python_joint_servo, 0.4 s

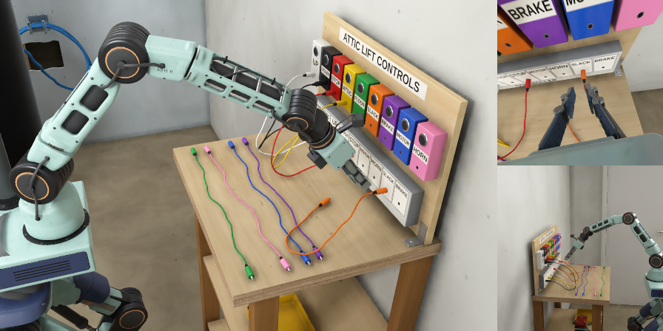R joints 24 33 6 83 25 31 -44, 724 -167 120, 62 7 -78, 11 -99 0, 25. Torso joints 269. Base. Camera 159 -1032 823, 27 79 -55, 95 -32 0
arm.servo_j([0.419, 0.582, 0.111, 1.456, 0.437, 0.536, -0.771])
arm.gripper.move(0.025)
torso.move(0.269)
base.move(0.000, 0.000, 0.000)

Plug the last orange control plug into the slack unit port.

arm.servo_j([0.625, 0.525, 0.341, 1.665, 0.548, 0.540, -1.165])
